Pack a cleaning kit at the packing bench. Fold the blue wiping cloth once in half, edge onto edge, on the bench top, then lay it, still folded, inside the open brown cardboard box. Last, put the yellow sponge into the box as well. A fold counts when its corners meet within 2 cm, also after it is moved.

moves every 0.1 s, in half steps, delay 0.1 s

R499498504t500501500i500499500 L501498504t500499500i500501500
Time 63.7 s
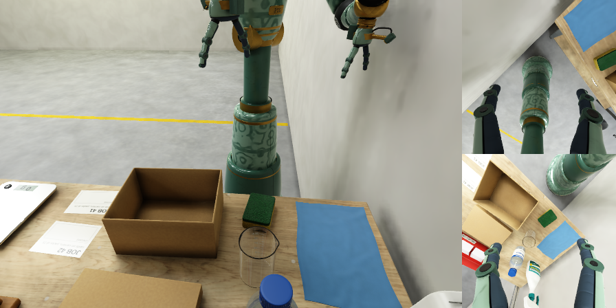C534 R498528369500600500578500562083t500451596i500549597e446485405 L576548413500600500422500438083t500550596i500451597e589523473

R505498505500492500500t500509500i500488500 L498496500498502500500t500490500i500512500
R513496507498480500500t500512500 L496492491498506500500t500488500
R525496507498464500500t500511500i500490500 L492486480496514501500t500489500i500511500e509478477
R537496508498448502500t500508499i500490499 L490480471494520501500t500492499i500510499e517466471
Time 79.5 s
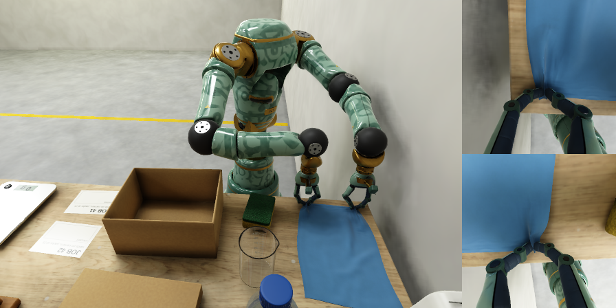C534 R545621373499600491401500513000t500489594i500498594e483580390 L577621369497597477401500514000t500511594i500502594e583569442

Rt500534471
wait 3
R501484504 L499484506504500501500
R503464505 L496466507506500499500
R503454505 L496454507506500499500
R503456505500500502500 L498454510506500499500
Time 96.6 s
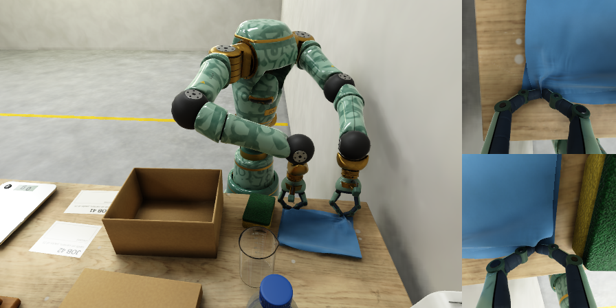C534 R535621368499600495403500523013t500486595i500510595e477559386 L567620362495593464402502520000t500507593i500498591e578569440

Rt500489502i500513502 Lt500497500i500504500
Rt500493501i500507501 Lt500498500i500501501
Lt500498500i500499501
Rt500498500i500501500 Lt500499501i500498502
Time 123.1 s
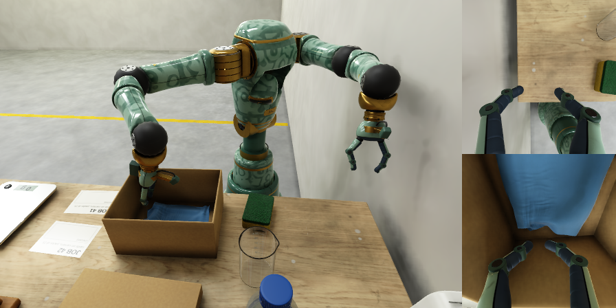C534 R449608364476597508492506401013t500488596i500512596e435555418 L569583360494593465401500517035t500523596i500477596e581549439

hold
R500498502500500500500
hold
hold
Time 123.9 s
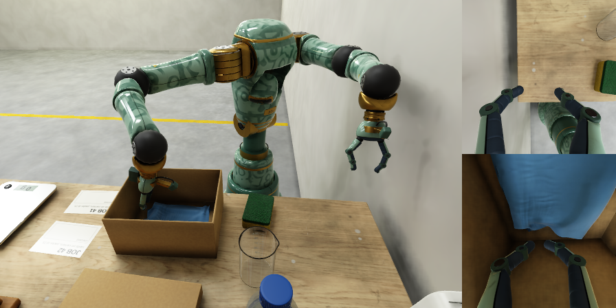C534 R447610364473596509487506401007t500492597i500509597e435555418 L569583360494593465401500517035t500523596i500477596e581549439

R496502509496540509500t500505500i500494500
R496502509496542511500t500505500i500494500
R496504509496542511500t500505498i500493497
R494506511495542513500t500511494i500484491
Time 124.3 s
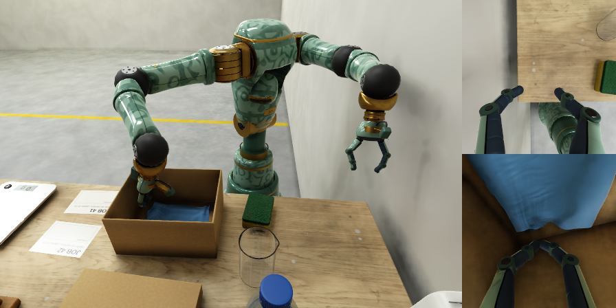C534 R447611366470594515459501409000t500496597i500505598e436555416 L569583360494593465401500517035t500523596i500477596e581549439

R491510512497540512500t500506497i500492496
R493512513497536512500i500492497
R494510509498528510500i500492496
R496506507501520506500t500505498i500492496
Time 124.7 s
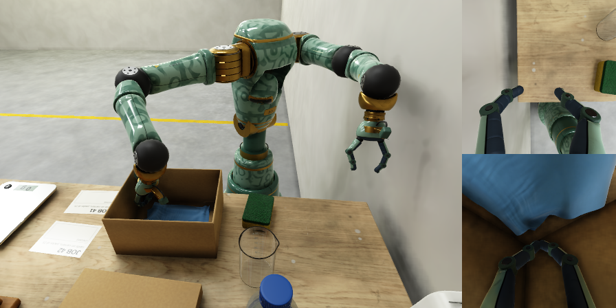C534 R445613368467592521435494424000t500497596i500504598e437554415 L569583360494593465401500517035t500523596i500477596e581549439

R499504506
R499500504
R499498504t500505497
Rt500504497i500493496
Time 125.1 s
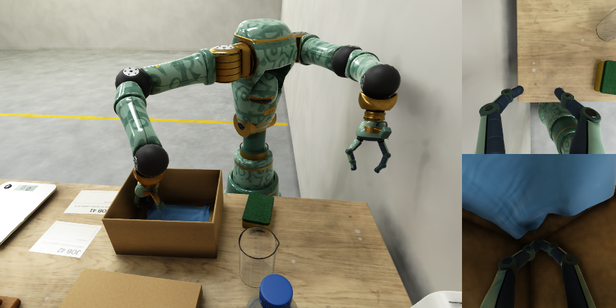C534 R444614368466591524431494428000t500497597i500504597e437554414 L569583360494593465401500517035t500523596i500477596e581549439

R501498504498502500500
R502500502498506500500i500493497
R502502502498510500500t500504498
R501506504496516499500i500494497e505508495
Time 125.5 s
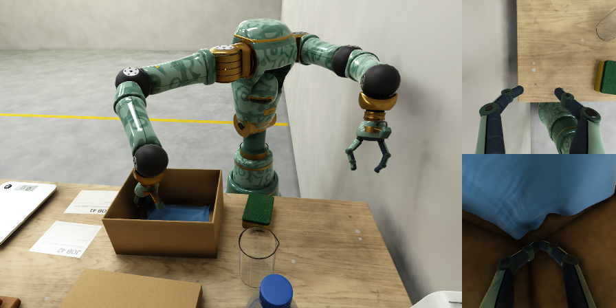C534 R445615368468591525428493431000t500497596i500504597e437554414 L569583360494593465401500517035t500523596i500477596e581549439

R501508504496522499500
R501508504496524499500
R501510504496520499500
R502512502496512501500
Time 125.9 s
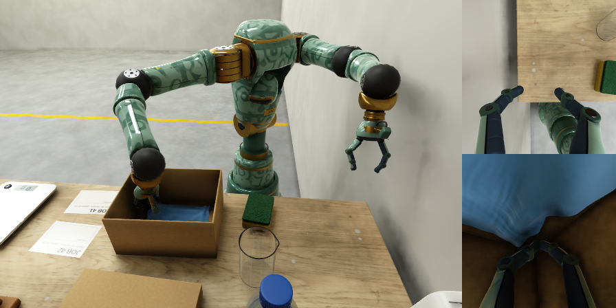C534 R445617369472592527418492443000t500497596i500504597e437555414 L569583360494593465401500517035t500523596i500477596e581549439

R504512501498506500500t500503498
R502508502500504500500t500504498
Rt500510495i500486492
Rt500515491i500478485
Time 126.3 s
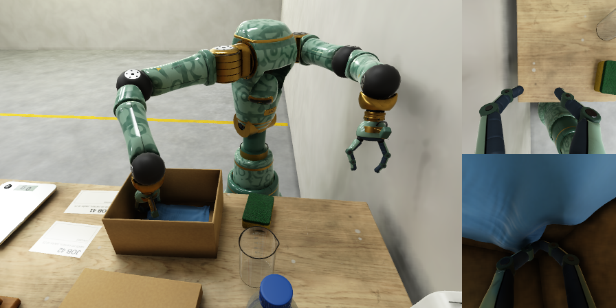C534 R445619368473592527416491446000t500498595i500504596e438555413 L569583360494593465401500517035t500523596i500477596e581549439

Rt500516491i500477484
Rt500515491
hold
R502498502t500515491i500476484
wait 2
R501500504t500511494i500481489
Rt500507497i500487494
R501500506i500486493
R502500509t500510495i500483491
R502500511t500511494i500481489
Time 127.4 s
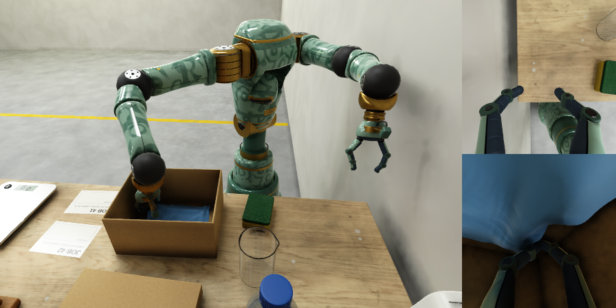C534 R445619369473592527416491446000t500499596i500504597e438555413 L569583360494593465401500517035t500523596i500477596e581549439

R501500513t500513493i500479487
R503500513t500514492i500477485
R503500513t500515490i500475483
R504500511
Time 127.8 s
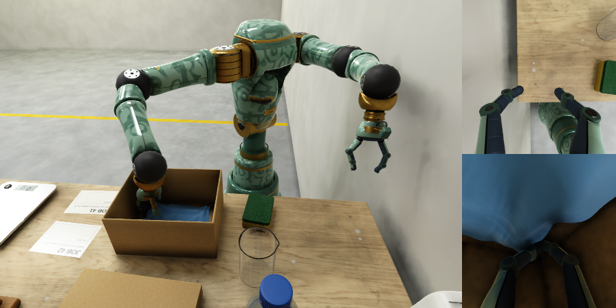C534 R446619370473592527416491446000t500499596i500505597e437555414 L569583360494593465401500517035t500523596i500477596e581549439

R504500511
R503500513
R503500513
hold
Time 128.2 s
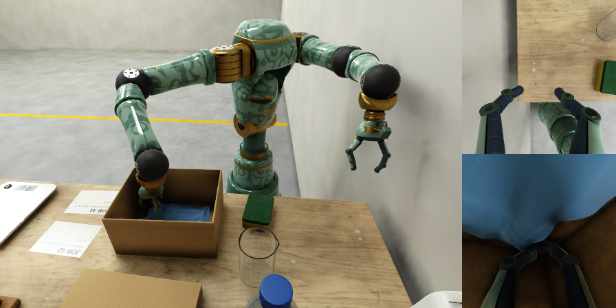C534 R446619372473592527416491446000t500500595i500505597e436555415 L569583360494593465401500517035t500523596i500477596e581549439

hold
hold
R495488503
R494476501500498498500
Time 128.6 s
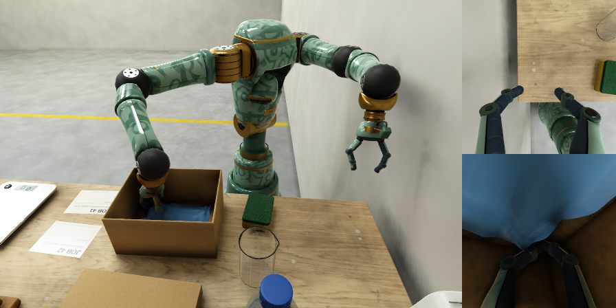C534 R446618372473592527416491446000t500501595i500505598e436555416 L569583360494593465401500517035t500523596i500477596e581549439

R495464497499496496500t500511493i500477485
R499456494497496493500t500512492i500475483
R501456494492492488500t500513492i500474482
R503460495489490485500
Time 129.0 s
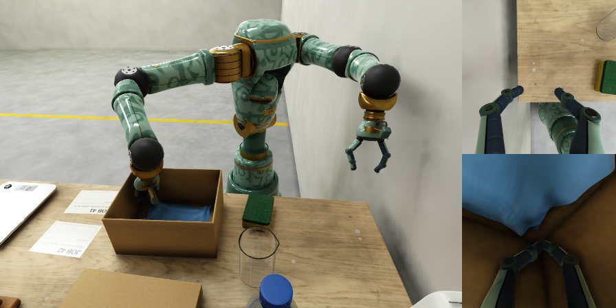C534 R446611370477594524418494443000t500501595i500505598e434555419 L569583360494593465401500517035t500523596i500477596e581549439

R505468497490490488500
R504476499494492490500
R502486500495496495500t500510494i500479487
Rt500502499i500491496
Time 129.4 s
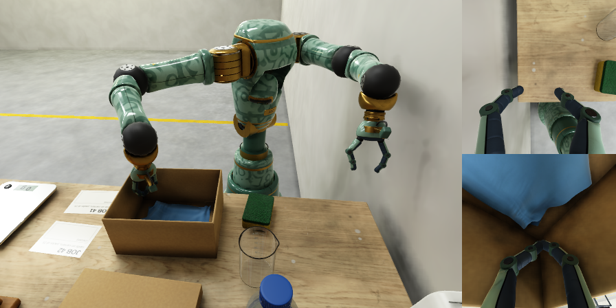C534 R447606369483597517421497439000t500500595i500505598e433555421 L569583360494593465401500517035t500523596i500477596e581549439

Rt500501499i500492496
Rt500501498
R501500504500502500500t500502498i500493497
R505506505502506500500
R511512506506510501500
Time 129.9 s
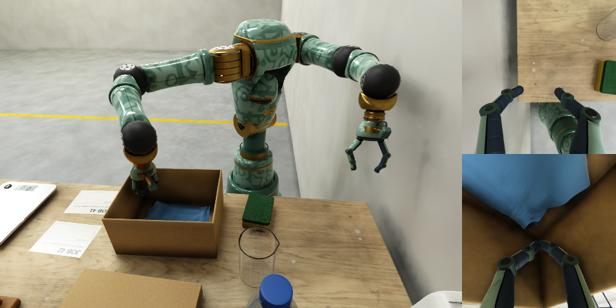C534 R447606369483597517420497440000t500497595i500504597e433555421 L569583360494593465401500517035t500523596i500477596e581549439

R518520510510518502500i500494497
R522528511512524503500
R520532512512524503500
R518532510510518502500
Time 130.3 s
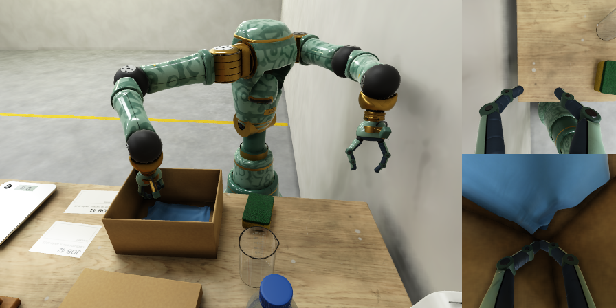C534 R450611371484595527413499451000t500497595i500504597e435555417 L569583360494593465401500517035t500523596i500477596e581549439

R510530508506512501500
R501528506
R491518504t500505497i500490495
R485508501t500511493i500481488
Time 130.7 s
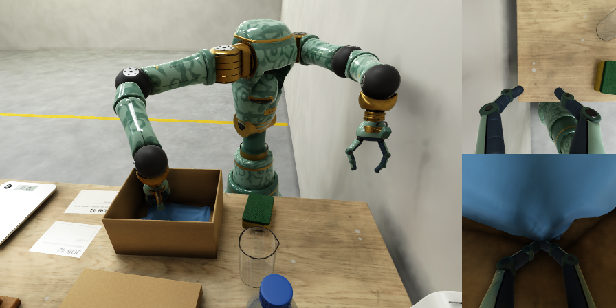C534 R452618372486594532409500458000t500497595i500504597e437555414 L569583360494593465401500517035t500523596i500477596e581549439

R485502501t500515490i500477483
R485500501t500515491
R485498501t500514492i500477484
R487498501
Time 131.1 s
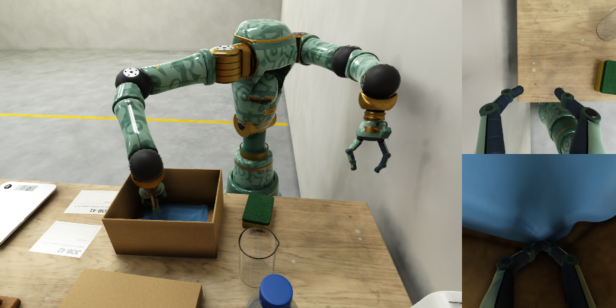C534 R449619372486594531409500458000t500499594i500504597e437555415 L569583361494593465401500517035t500523596i500477596e581549439

R491498502i500476484
Rt500514492i500475483
hold
Rt500513493
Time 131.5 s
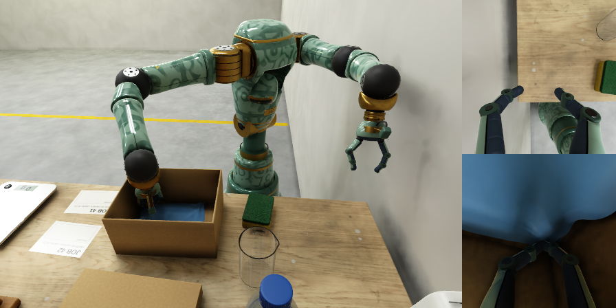C534 R447619371486594531409500458000t500501594i500505597e437555415 L569583361494593465401500517035t500523596i500477596e581549439

R499498504
R499486504e501508504
R498472502496500501500
R500458500489500502500
R500448498485498501500
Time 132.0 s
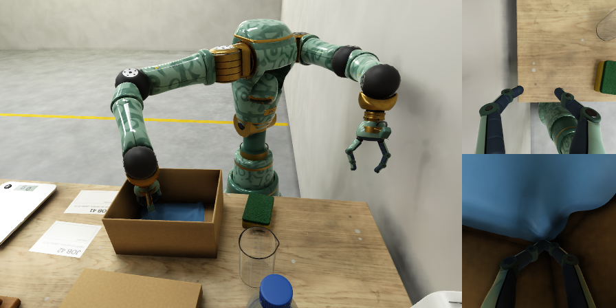C534 R447615371486594529409499458000t500502594i500505598e435555418 L569583360494593465401500517035t500523596i500477596e581549439

R502450498485498501500
R502460498487500501500
R502478500t500509494i500478486
R502492502498500500500t500500499i500490495
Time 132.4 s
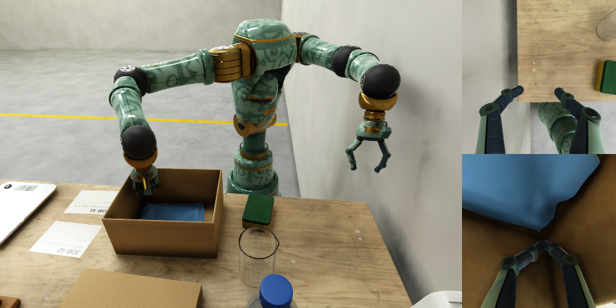C534 R447606370485597520410494458000t500502594i500505598e433555421 L569583361494593465401500517035t500523596i500477596e581549439

Rt500499500i500492496
Rt500500499
Ri500493497
R499500504502496500500t500498499i500498498
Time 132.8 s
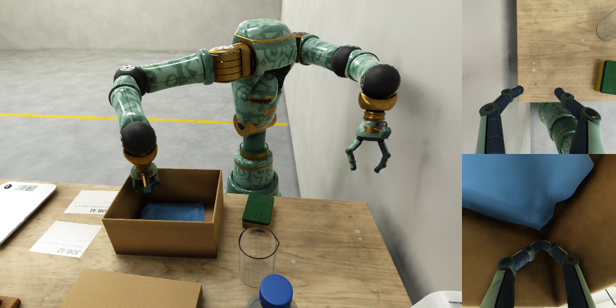C534 R447606370485597520410495458000t500498595i500505597e433555421 L569583360494593465401500517035t500523596i500477596e581549439

R498506502507492504500t500491501i500506500
R496512501513488507500t500487501i500511500
R495516503517484508500t500489501
R495520503521480509500
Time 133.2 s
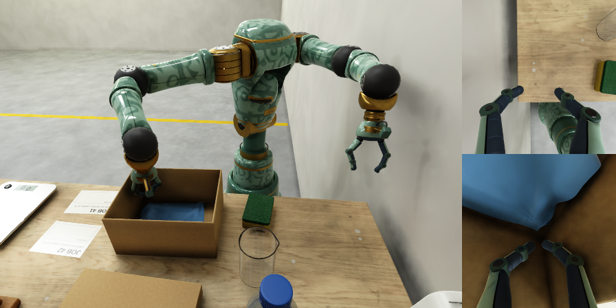C534 R446608370479594527414495450015t500486596i500512597e435554418 L569583360494593465401500517035t500523596i500477596e581549439

R495522503523478507500t500498500i500503500
R495522503521480507500
R495522503517484506500
R495522503513488505500t500501500i500499499
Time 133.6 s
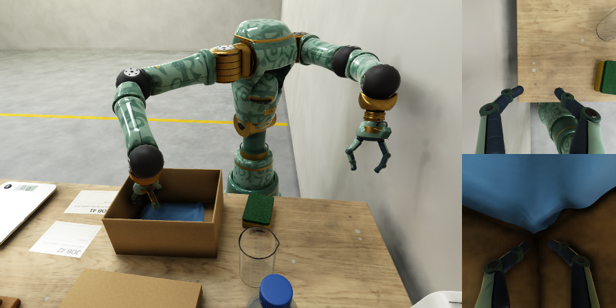C534 R445613370470588537422500438020t500484596i500515597e439554412 L569583360494593465401500517035t500523596i500477596e581549439

R495522505510492502500
R497522505504496501500
R499520504
R499512504
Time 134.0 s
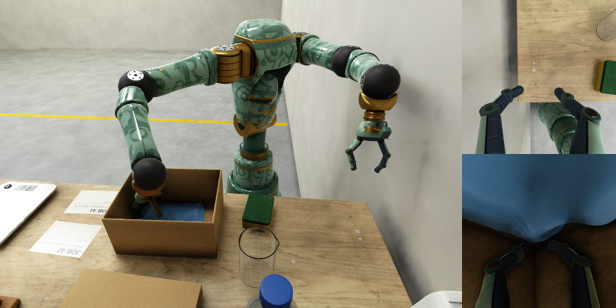C534 R444619371468586540424502435018t500485596i500514596e441555409 L569583360494593465401500517035t500523596i500477596e581549439

hold
Rt500503499i500494498
Rt500508497i500487495
Rt500513495i500481491
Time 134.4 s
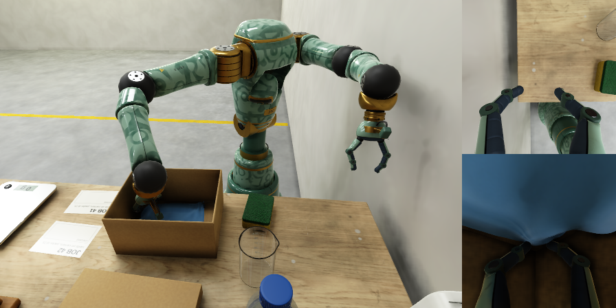C534 R444619371468586540424502435010t500488595i500509595e441555409 L569583360494593465401500517035t500523596i500477596e581549439

Rt500511496i500484493
Rt500506498i500492497
Rt500503500i500496500
Rt500502500i500498500
Rt500500501i500501501
R502498502i500501501
Ri500502502
R501500504
Rt500499501
